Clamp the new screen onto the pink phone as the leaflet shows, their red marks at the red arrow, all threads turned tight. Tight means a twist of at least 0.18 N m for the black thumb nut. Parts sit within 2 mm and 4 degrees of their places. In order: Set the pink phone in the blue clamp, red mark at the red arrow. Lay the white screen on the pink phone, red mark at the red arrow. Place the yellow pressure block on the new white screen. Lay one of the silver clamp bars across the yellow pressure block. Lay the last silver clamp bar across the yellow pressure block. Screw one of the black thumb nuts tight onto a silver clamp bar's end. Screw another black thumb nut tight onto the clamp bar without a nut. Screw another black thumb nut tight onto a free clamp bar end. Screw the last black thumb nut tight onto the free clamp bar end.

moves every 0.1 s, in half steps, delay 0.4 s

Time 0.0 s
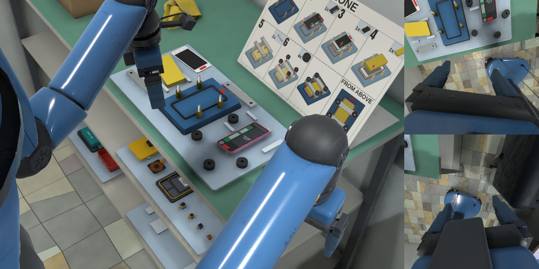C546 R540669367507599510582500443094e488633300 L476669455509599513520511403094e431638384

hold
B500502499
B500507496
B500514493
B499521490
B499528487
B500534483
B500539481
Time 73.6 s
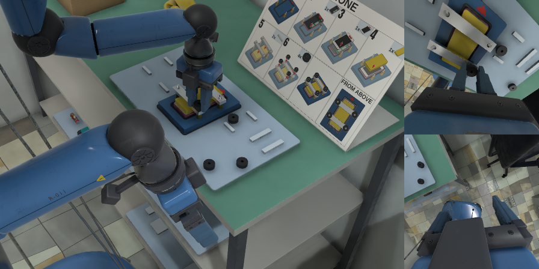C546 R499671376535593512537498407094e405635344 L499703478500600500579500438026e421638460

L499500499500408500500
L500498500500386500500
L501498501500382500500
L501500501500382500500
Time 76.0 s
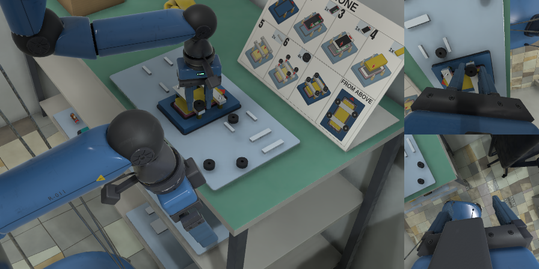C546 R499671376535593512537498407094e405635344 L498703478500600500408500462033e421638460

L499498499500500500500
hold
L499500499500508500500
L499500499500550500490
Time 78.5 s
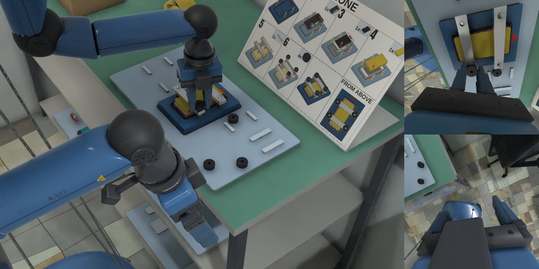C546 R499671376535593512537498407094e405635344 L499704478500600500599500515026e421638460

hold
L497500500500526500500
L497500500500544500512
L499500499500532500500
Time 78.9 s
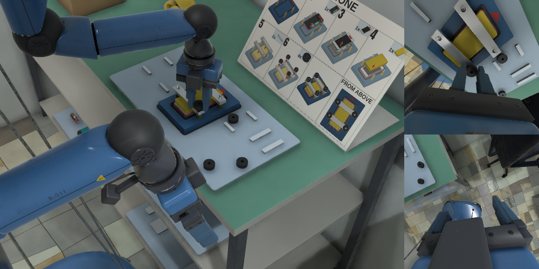C546 R499671376535593512537498407094e405635344 L499704479500600500595500468026e421638460

hold
hold
L499500501500502500500
L500498500
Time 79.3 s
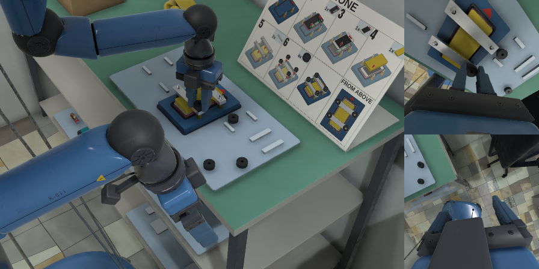C546 R499671376535593512537498407094e405635344 L499704478500600500587500451025e421638460

L500494500
L500478500
L501458499499494499500
L512450489499472490500
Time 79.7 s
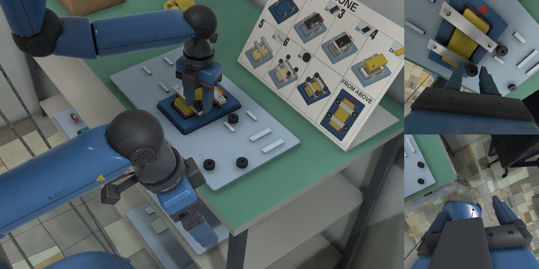C546 R499671376535593512537498407094e405635344 L498704479500600500586500448038e421638460

L520452478498446480500
L526466470492426471500
L531482466487414468500
L532488464480410467500
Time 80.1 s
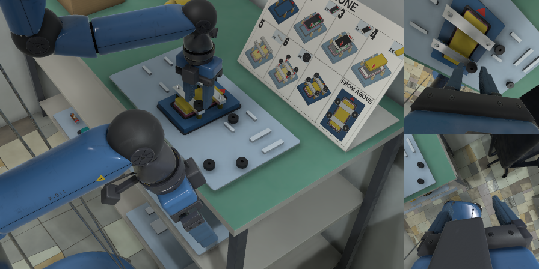C546 R499671376535593512537498407094e405635344 L499697478502600500588498452038e420639459

L532490464475412468500
L532490464471412472500
L532492464465412478500
L529496464462412486500
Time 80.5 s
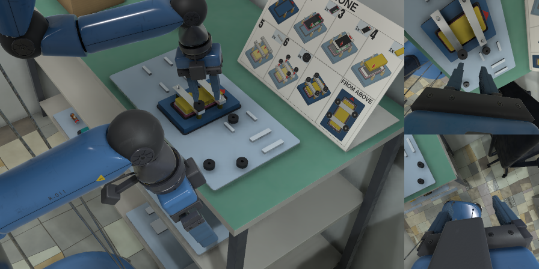C546 R499671376535593512537498407094e405635344 L505691471523597500597477509038e412638458

L527498464459412495500
L525500463459412503500
L522504462460410510500
L520508462465410519500
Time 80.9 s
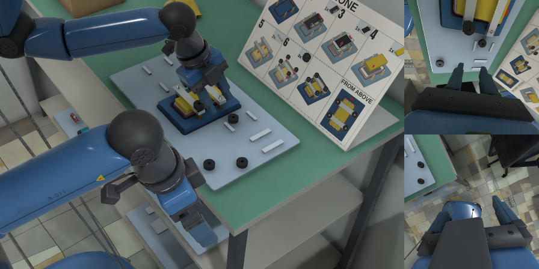C546 R499671376535593512537498407094e405635344 L512689463541591501563471572038e409638458

L518510464470412526500
L517508465474412530500
L515510464478412532500
L517516465483412532500
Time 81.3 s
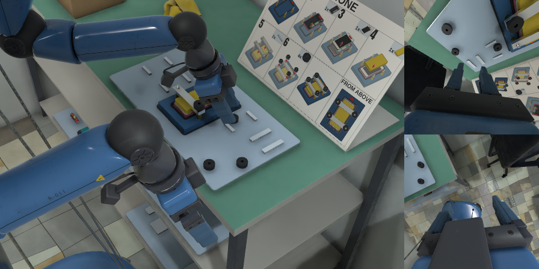C546 R499671376535593512537498407094e405635344 L518690455537593501501498600038e418639459

L514526468491418531500
L508546479495444521500
L502562490498474510500
L500558497
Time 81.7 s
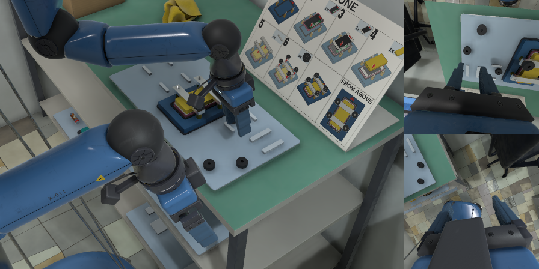C546 R499671376535593512537498407094e405635344 L521692447514599501437508577038e436636456

L500542500499498499500
L499522501
hold
hold
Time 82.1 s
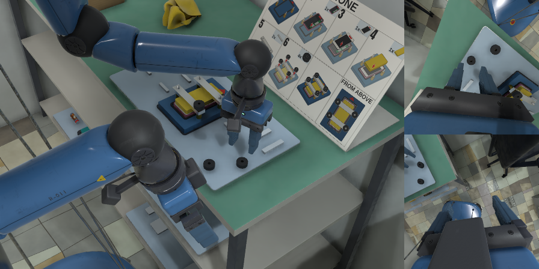C546 R499671376535593512537498407094e405635344 L523704443499600500414499550038e445634454

L500500500
hold
hold
hold
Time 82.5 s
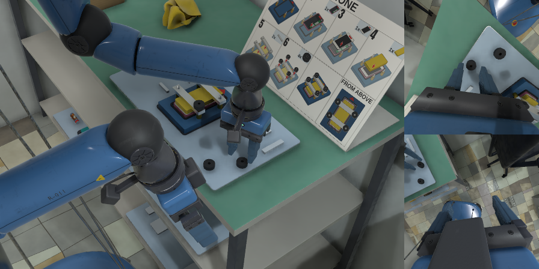C546 R499671376535593512537498407094e405635344 L523708443500600500413500550038e445634454

L500516500
L503532500
L503532500
L501524501
L500512500
L500502500500500500482
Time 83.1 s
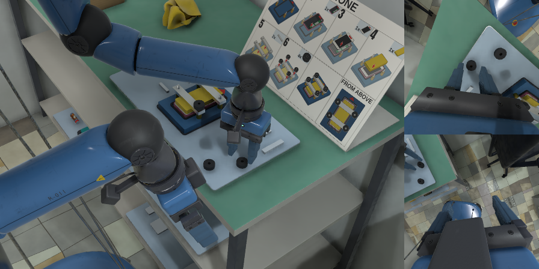C546 R499671376535593512537498407094e405635344 L523711443500600500413500550038e446633454

hold
hold
hold
hold
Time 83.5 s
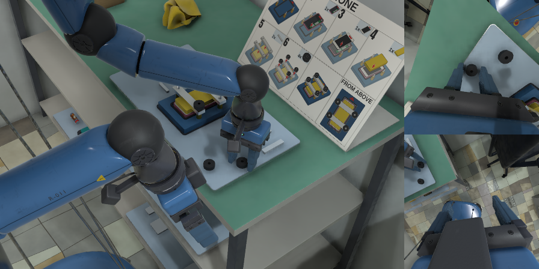C546 R499671376535593512537498407094e405635344 L523715443500600500413500550038e448633454

hold
L500496500
L499480501500498500500
L497462506500492500493
L494458525500464500504
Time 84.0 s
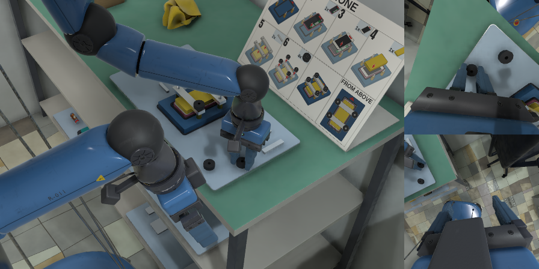C546 R499671376535593512537498407094e405635344 L523715443500600500413500550025e448633454

L489466546500436500500
L484474562500418500500
L484480567501408501500
L482484569501404501500
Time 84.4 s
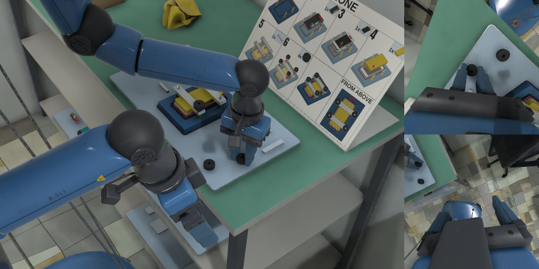C546 R499671376535593512537498407094e405635344 L523709444500600500410500544025e445634455

L482486569501404501500
L481486567501404499500
L482484566501404499500
L484484567500406500500
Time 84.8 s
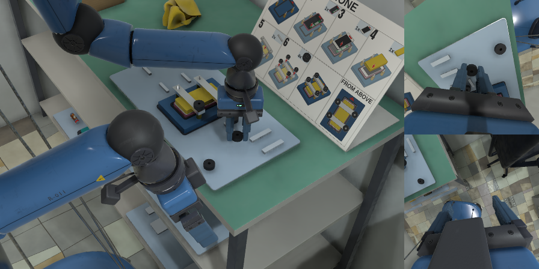C546 R499671376535593512537498407094e405635344 L520704456500600500400500490025e441635458

L484484567501408501500
L483486563501414501500
L486488555500424500500
L490500537500446500500
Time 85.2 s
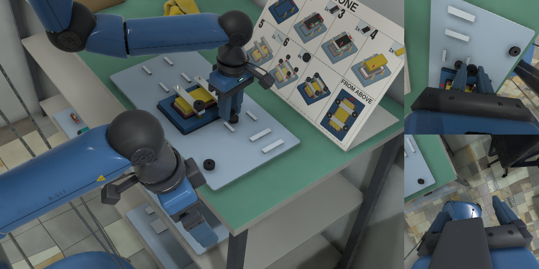C546 R499671376535593512537498407094e405635344 L516700473501600500440500420025e436636462

L495510521501470501500
L498510510503486500500
hold
hold
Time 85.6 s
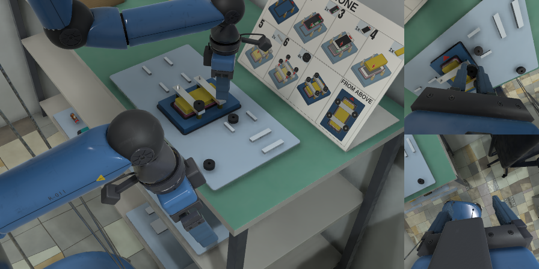C546 R499671376535593512537498407094e405635344 L512698486500600499498499400025e435636464

hold
hold
hold
hold
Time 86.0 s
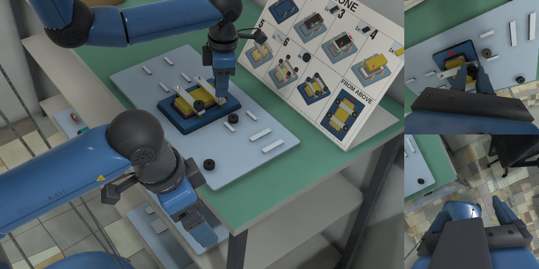C546 R499671376535593512537498407094e405635344 L512700488500600501508501400025e435636464

L499500499
L499502499
L499506499
L500508500
L500508500
L500510500
L500508500
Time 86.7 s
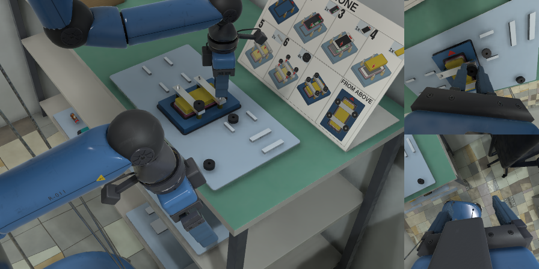C546 R499671376535593512537498407094e405635344 L512700488500600501507501400025e435637464

hold
L500500500
hold
hold
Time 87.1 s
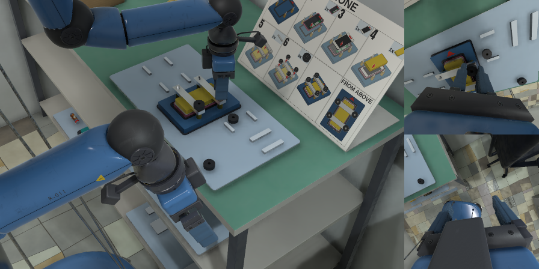C546 R499671376535593512537498407094e405635344 L512702488500600501507501400025e435636464

L500500500500550500500
L500500500500598500500
L500500500500614500500
L500500500500616500500
L499500499500616500500
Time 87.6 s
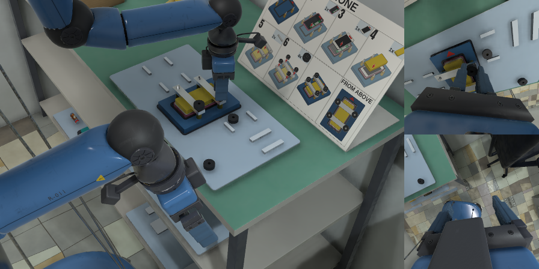C546 R499671376535593512537498407094e405635344 L512702488500600501492501400024e435636464

L499500499500616500500
L499500499500616500500
L499500499500616500500
L499500499500616500500
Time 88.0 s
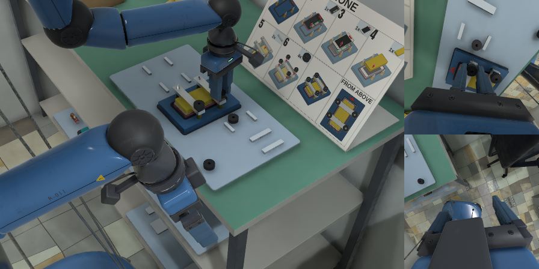C546 R499671376535593512537498407094e405635344 L512702488501600500418501443024e435637464

L499500499500616500500
L497500497499616501500
L497500497499614501500
L496500498500616500500
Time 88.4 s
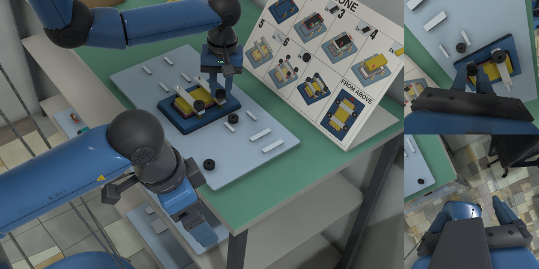C546 R499671376535593512537498407094e405635344 L512702488501600500404501528024e435637464

L496500498500616500500
L497500500499616501500
L497500500499616501500
L497500500500616500500
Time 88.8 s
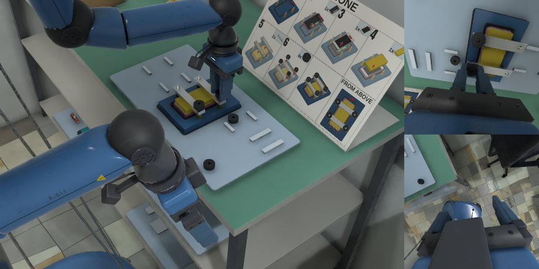C546 R499671376535593512537498407094e405635344 L512702488501600500461501592024e435636464

L497500500500616500500
L497500500500616500500
L497500500500616500500
L497500500500616500500
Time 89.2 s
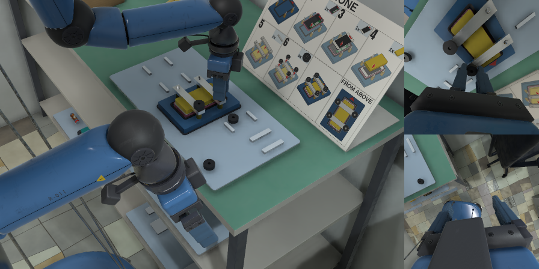C546 R499671376535593512537498407094e405635344 L512702488500600499547501588024e436636465

L499500501500616500500
L499500501500616500500
L499500501500616500500
L499500501500616500500
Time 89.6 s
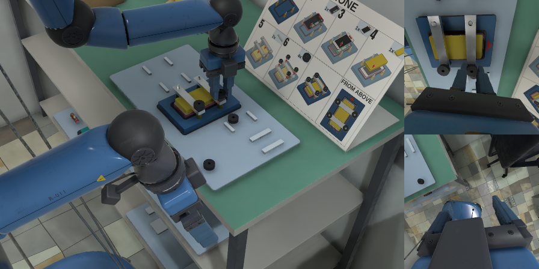C546 R499671376535593512537498407094e405635344 L512702488500600500598500519024e436636464

L499500501500608500510
L499500501500570500509
L500500500500520500500
L500500500500458500500
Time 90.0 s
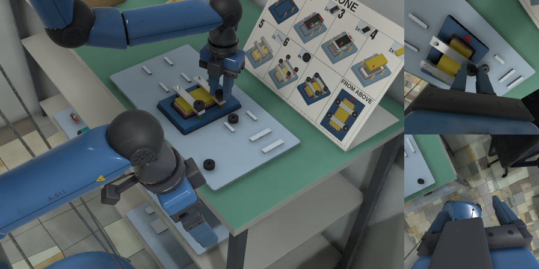C546 R499671376535593512537498407094e405635344 L512702488500600500577500436024e436636464

L499500501500406500500
L499500501500386500500
L500500500500384500500
L501498499501384501500
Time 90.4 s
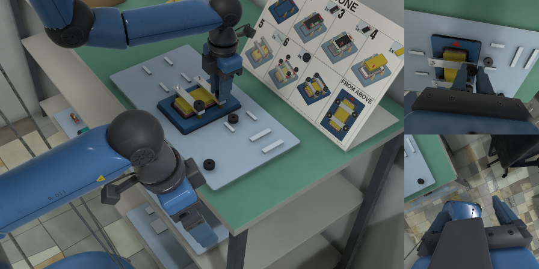C546 R499671376535593512537498407094e405635344 L511703488500600500565500424034e436636464

L500498500501384501500
L500500500500384500500
L500500500500384500500
L499500499500384500500
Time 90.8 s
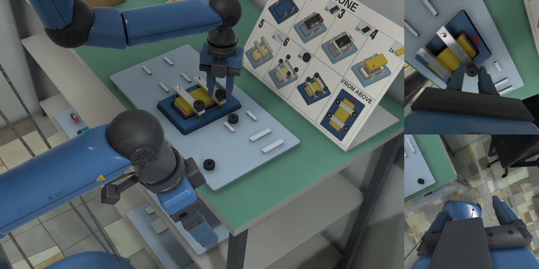C546 R499671376535593512537498407094e405635344 L511703488499600500600501502033e436636464

L499500499500384500500
L500500500500384500500
L500498500500384500500
L500498500500382500500
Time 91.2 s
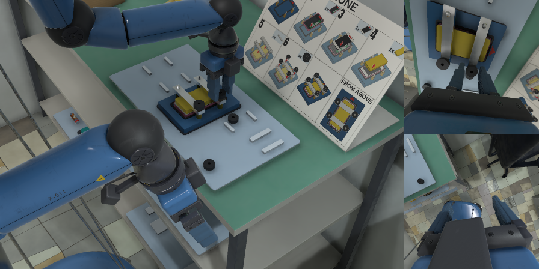C546 R499671376535593512537498407094e405635344 L511703488499600500561501579033e436636464

L500500500500384500500
L500500500500384500500
L500500500500384500500
L500498500500384500500
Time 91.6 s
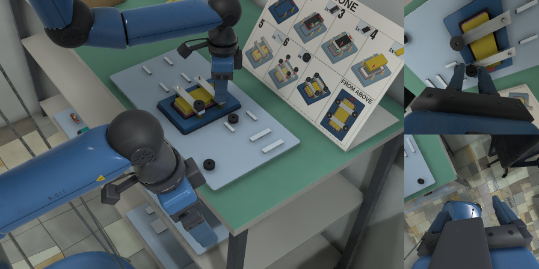C546 R499671376535593512537498407094e405635344 L511702488500600499476501597033e435636464

L500498500500384500500
L500500500500384500500
L500500500500384500500
L500500500500382500500
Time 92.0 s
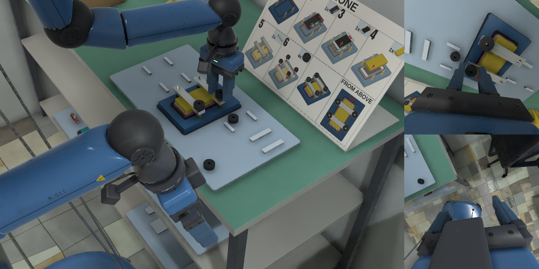C546 R499671376535593512537498407094e405635344 L511702488500600500410500543033e435636464

L500500500500382500500
L500500500500384500500
L500498500500384500500
L500498500500384500500
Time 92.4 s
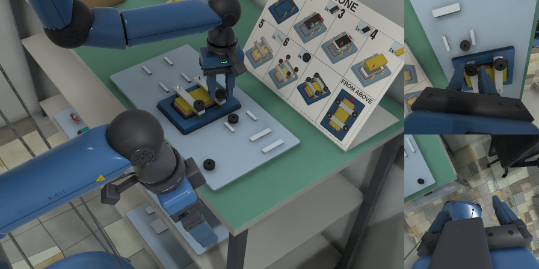C546 R499671376535593512537498407094e405635344 L511703488500600500410500456033e435637464

L500500500500392500488
L500500500500430500500
L500500500500480500500
L500500500500542500500
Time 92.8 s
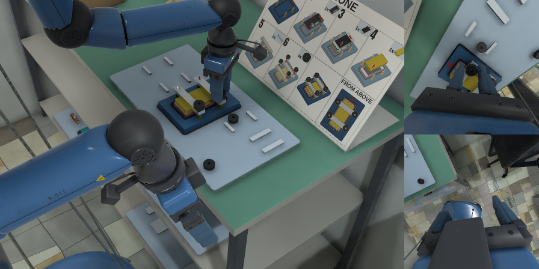C546 R499671376535593512537498407094e405635344 L511702488500600500478500402033e435636464

L500500500500592500500
L500500500500614500500
L500500500500616500500
L499500499500616500494
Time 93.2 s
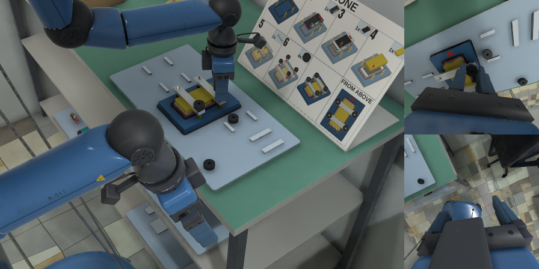C546 R499671376535593512537498407094e405635344 L511703488500600500494500400026e435636464

L499500499500616500500
L499500499500618500500
L499500499500618500500
L499500499500616500500
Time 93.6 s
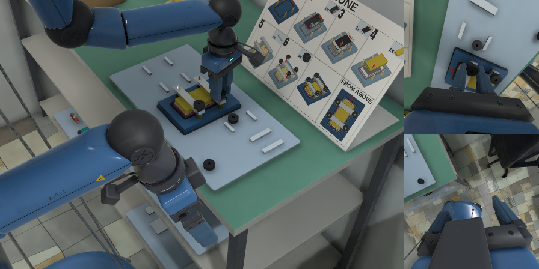C546 R499671376535593512537498407094e405635344 L512703488500600500420500440026e435636464

L499500499500616500500
L499500499500616500500
L499500499500616500500
L499500499500616500500
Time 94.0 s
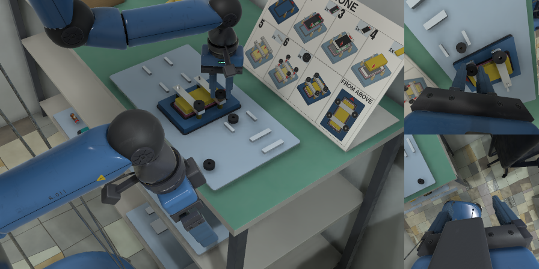C546 R499671376535593512537498407094e405635344 L512703488500600500403500526026e435636464

L497500500500616500500
L497500500500618500500
L497500500500618500500
L497500500500616500500
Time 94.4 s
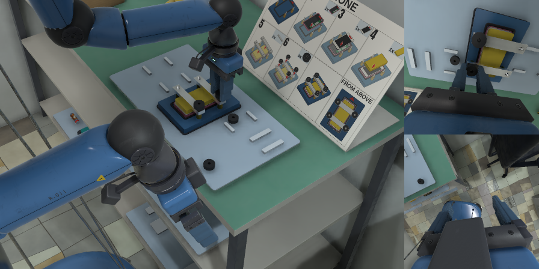C546 R499671376535593512537498407094e405635344 L512703488500600500459500591026e436636464

L497500500500616500500
L497500500500616500500
L497500500500616500500
L497500500500618500500
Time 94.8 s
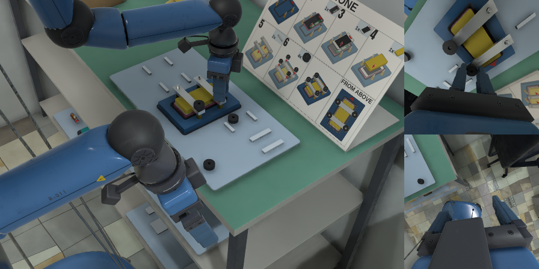C546 R499671376535593512537498407094e405635344 L512703488500600500546500589026e435636464

L499500501500616500500
L499500501500616500500
L499500501500608500500
L499500501500568500500
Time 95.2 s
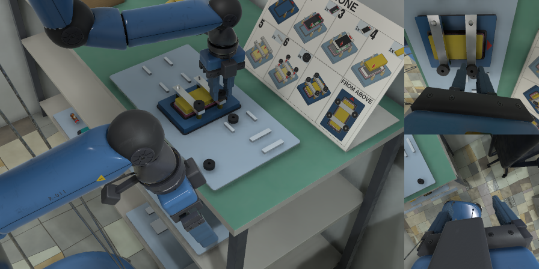C546 R499671376535593512537498407094e405635344 L512703488500600500598500520026e435636464

hold
hold
hold
L499500501500502500510
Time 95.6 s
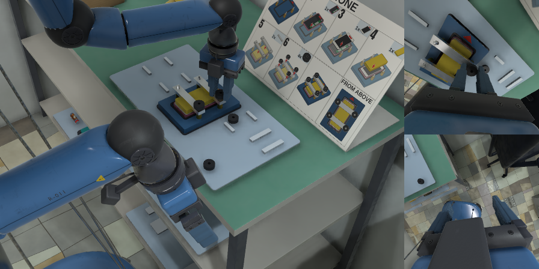C546 R499671376535593512537498407094e405635344 L512703488500600500588500452026e436636464

L499500501500498500507
L499500501500454500500
L499500501500406500500
L500498500500386500500
L501498499500384500500
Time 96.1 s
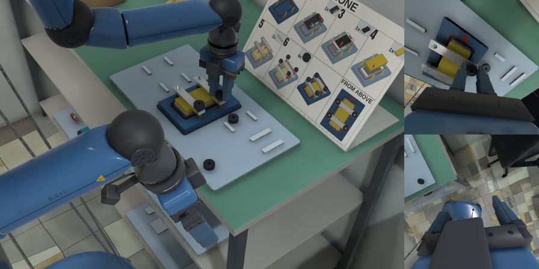C546 R499671376535593512537498407094e405635344 L512703488500600500585500447026e436636464

L501500499500384500500
L500500500500384500500
L500498500501384501500
L500498500501384501500
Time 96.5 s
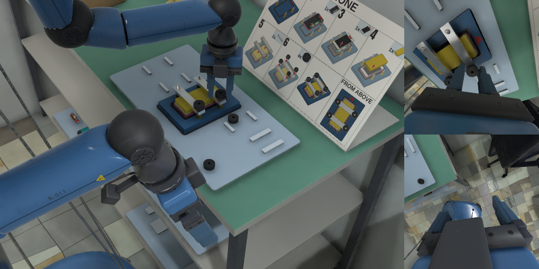C546 R499671376535593512537498407094e405635344 L511703488500600500599500514033e435636464

L500500500500384500500
L500500500500384500500
L500500500500384500500
L500500500500384500500
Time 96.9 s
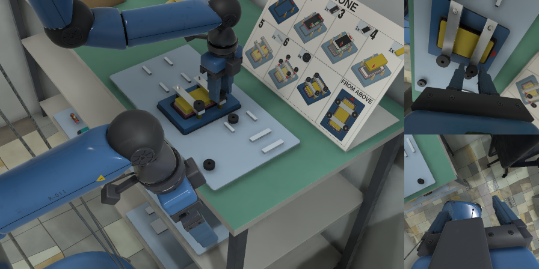C546 R499671376535593512537498407094e405635344 L512703488500600500552500586033e436636464

L500500500500382500500
L500498500500382500500
L500498500500384500500
L500500500500384500500
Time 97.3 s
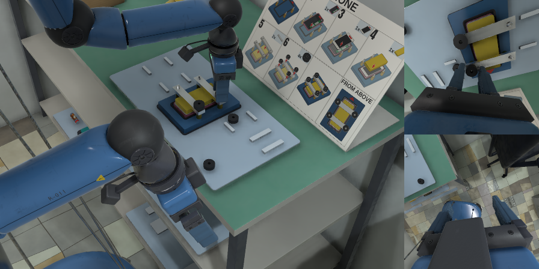C546 R499671376535593512537498407094e405635344 L512703488500600500466500594033e436636464

L500500500500384500500
L500500500500384500500
L500500500500384500500
L499500499500384500500
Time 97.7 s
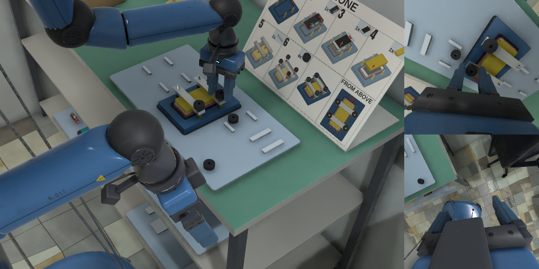C546 R499671376535593512537498407094e405635344 L512703488500600500405500532033e436636464

L499500499500384500500
L500498500500384500500
L500498500501384501500
L500500500501392501489
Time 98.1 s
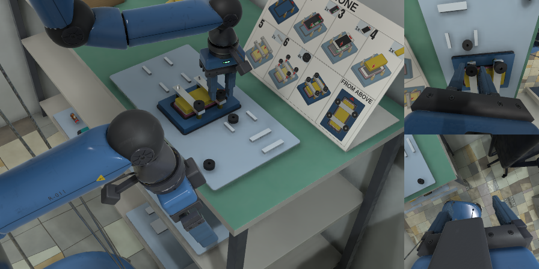C546 R499671376535593512537498407094e405635344 L512703488500600500410500456033e436636465

L500500500500430500500
L500500500501480499500
L500500500500542500500
L500500500500592500500
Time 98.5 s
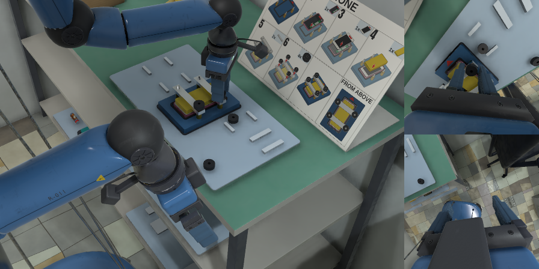C546 R499671376535593512537498407094e405635344 L511703488499600500488500401033e436636464

L500500500500614500495
L500500500500618500500
L499500499500616500500
L499500499500616500500
